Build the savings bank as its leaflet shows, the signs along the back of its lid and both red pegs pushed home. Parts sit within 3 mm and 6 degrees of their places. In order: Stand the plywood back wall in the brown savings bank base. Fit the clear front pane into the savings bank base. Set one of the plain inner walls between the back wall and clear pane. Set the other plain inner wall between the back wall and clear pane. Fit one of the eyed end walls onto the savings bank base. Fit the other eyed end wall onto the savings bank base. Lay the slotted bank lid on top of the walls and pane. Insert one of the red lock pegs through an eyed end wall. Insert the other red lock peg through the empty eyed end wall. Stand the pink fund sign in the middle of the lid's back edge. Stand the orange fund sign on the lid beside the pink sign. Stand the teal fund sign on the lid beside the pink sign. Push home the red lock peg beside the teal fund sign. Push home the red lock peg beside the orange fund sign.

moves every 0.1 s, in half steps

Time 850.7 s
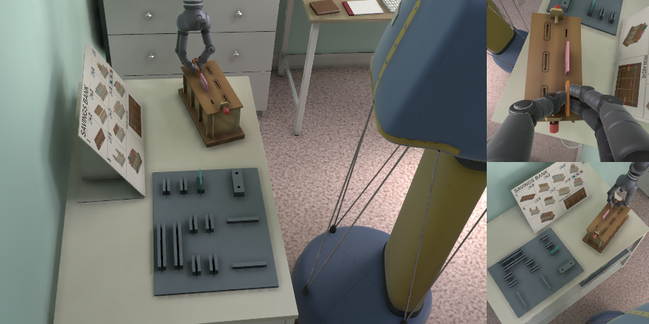C546 R481785630506591459406491467000t500489675i515509677m485509677e558686734

hold
hold
Rt500514494i500488495m500489496
Rt500499500i500499500m500499500
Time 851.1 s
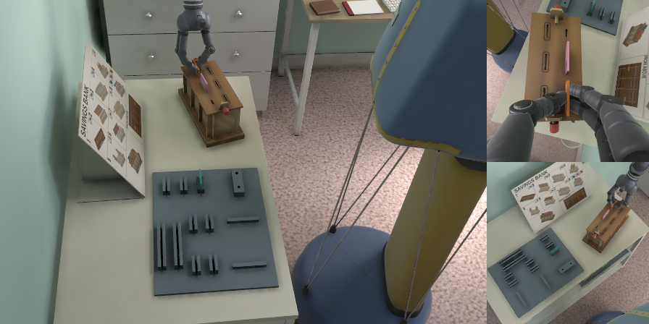C546 R481785630505591459406491467000t500489675i515509677m485509677e558686734

Rt500499500i500501500m500501500
Rt500498500i500503500m500503500
Rt500497500i500504500m500504500
Ri500504500m500504500
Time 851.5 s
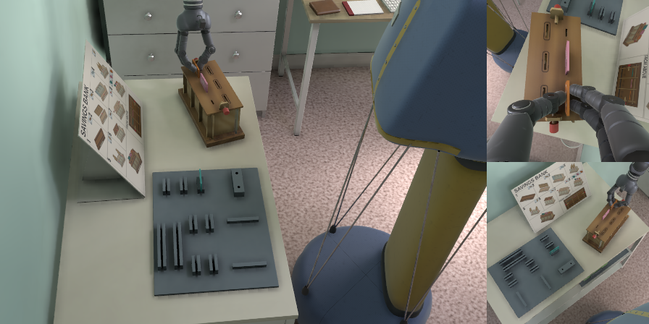C546 R481786630506591459406491467004t500486676i515512678m485512677e558686734

Rt500497500
Ri500504500m500502500
Rt500498500m500502500
hold
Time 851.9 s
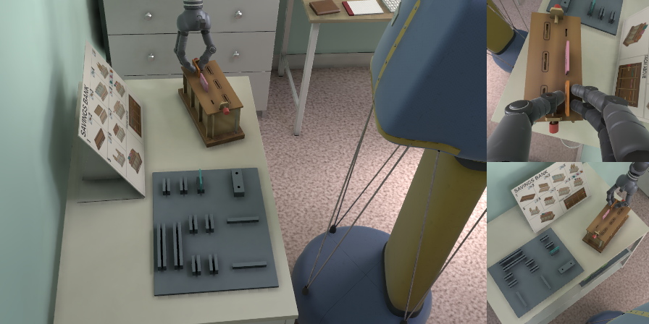C546 R481786630506591459406491467010t500483676i515516678m485515677e558686734

Rt500498501m500502501
Ri500501500
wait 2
R503478498
R503460496
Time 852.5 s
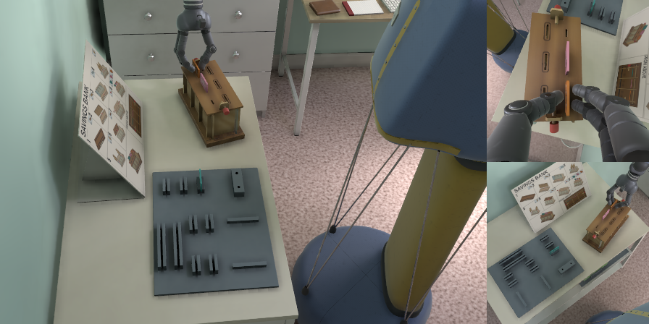C546 R481784630506591459406491467014t500481677i515517678m485517678e558685734

R502456495
R503464489e495482498
R502468471497502502500
R502468451494506506500
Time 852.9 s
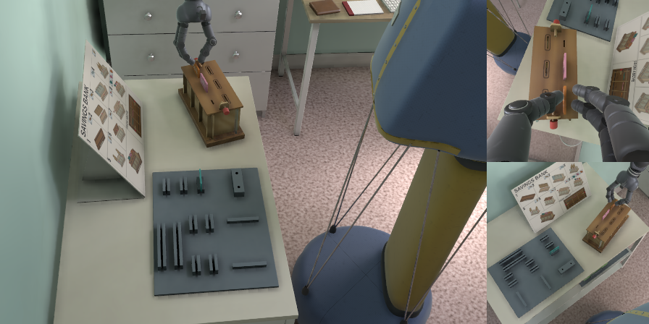C546 R481776628504591458406490468014t500481677i515517678m485517678e558682734

R506474425491510508500
R508476404485512511500e496520497
R511488393484512512500e494530494
R513498389485512511500e490536490
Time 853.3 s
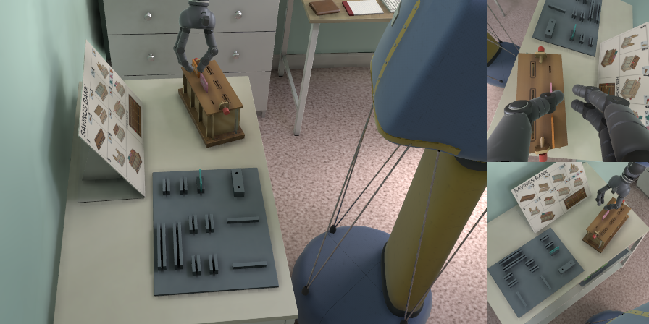C546 R482772609495587451405481476014t500481677i515517678m485517678e557685733

R513512389486512508500e476542477
R513522389490512506500e471546473
R514528391493510504500e461544463
R518536393494508501500e455546452
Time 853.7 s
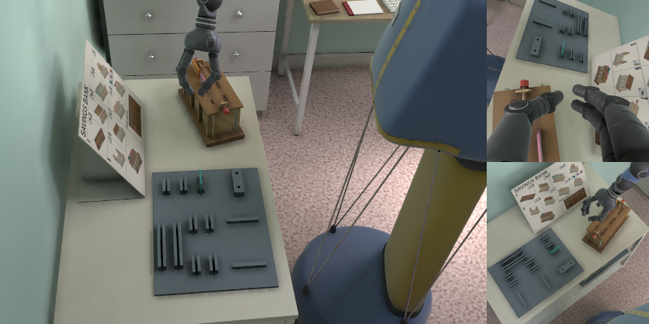C546 R484776585487583445404476486014t500481677i515517678m485517678e548694725

R517542396499508498500e447544443
R516546397503506496500e437538430
R514550398506506494500e433532421
R515550400509506492500e430530409
